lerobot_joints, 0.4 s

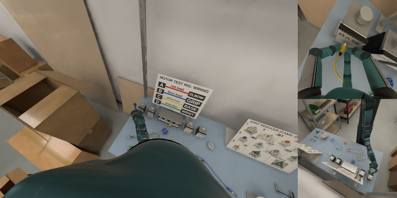R joints -31 11 65 26 -27 98, 518 226 52, 58 -9 -81, -15 -99 0, 14, tips 0 -30 152, 7 4 154, -6 4 153. Torso joints 812. Base. Camera 100 21 918, 57 17 -81, 29 -96 0
{"j1.pos": -31.1, "j2.pos": 10.7, "j3.pos": 64.8, "j4.pos": 26.2, "j5.pos": -27.2, "j6.pos": 98.4, "grip.pos": 9, "thumb_x.pos": 0.0, "thumb_y.pos": -30.1, "thumb_z.pos": 152.5, "index_x.pos": 7.1, "index_y.pos": 4.1, "index_z.pos": 154.1, "middle_x.pos": -6.4, "middle_y.pos": 3.7, "middle_z.pos": 153.4, "t1.pos": 811.9, "forward.pos": 0.0, "left.pos": 0.0, "turn_left.pos": 0.0}

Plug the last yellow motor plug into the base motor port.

{"j1.pos": -31.0, "j2.pos": 10.5, "j3.pos": 65.1, "j4.pos": 26.3, "j5.pos": -27.3, "j6.pos": 98.3, "grip.pos": 15, "thumb_x.pos": 0.0, "thumb_y.pos": -5.0, "thumb_z.pos": 140.7, "index_x.pos": -25.6, "index_y.pos": -14.8, "index_z.pos": 125.5, "middle_x.pos": 24.6, "middle_y.pos": -14.1, "middle_z.pos": 125.9, "t1.pos": 811.9, "forward.pos": -0.1, "left.pos": 0.0, "turn_left.pos": 0.0}
